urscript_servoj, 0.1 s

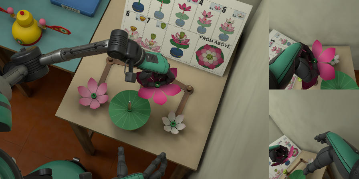R joints 18 14 -41 136 -8 -67 90, 439 63 298, 41 79 -45, 91 -36 18, 96, tips 15 -12 123, 21 106 124, 4 106 125, -13 107 122, -28 104 102. L joints 29 42 -4 108 52 -83 23, 530 282 222, 2 -27 -96, -100 1 -2, 6, tips 18 -32 106, 18 -61 108, 6 -44 65, -10 -42 58, -21 -41 53. Torso joints 298. Base. Camera 378 -141 1343, 7 35 -93, 99 -17 1
servoj([0.3175, 0.2383, -0.7201, 2.3687, -0.1474, -1.1608, 1.5744]) # right
rq_move(0) # right
set_thumb([0.015, -0.012, 0.123]) # right
set_index([0.021, 0.106, 0.124]) # right
set_middle([0.004, 0.106, 0.125]) # right
set_ring([-0.013, 0.107, 0.122]) # right
set_little([-0.028, 0.104, 0.102]) # right
servoj([0.4980, 0.7349, -0.0646, 1.8878, 0.9029, -1.4571, 0.3993]) # left
rq_move(239) # left
set_thumb([0.018, -0.032, 0.106]) # left
set_index([0.018, -0.061, 0.108]) # left
set_middle([0.006, -0.044, 0.065]) # left
set_ring([-0.010, -0.042, 0.058]) # left
set_little([-0.021, -0.041, 0.053]) # left
set_torso([0.298])
set_base([0.000, 0.000, 0.0000])

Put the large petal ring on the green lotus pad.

servoj([0.3175, 0.2378, -0.7207, 2.3689, -0.1495, -1.1620, 1.5747]) # right
servoj([0.3120, 0.7666, 0.0351, 2.1044, 0.9218, -1.4860, 0.4856]) # left
rq_move(248) # left
set_thumb([0.018, -0.033, 0.105]) # left
set_index([0.018, -0.057, 0.106]) # left
set_middle([0.006, -0.044, 0.066]) # left
set_ring([-0.011, -0.042, 0.058]) # left
set_base([0.000, 0.000, -0.0003])
